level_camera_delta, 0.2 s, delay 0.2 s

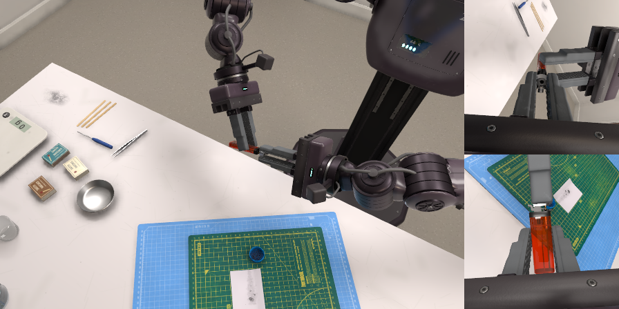R 49 595 426, 25 62 -74, -60 -51 -62, 22. L 86 585 393, -80 33 51, 5 -80 60, 10. Camera 765, 3 83 56, 100 -3 0

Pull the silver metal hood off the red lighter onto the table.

R498500501500500500478 L521491485500500500490
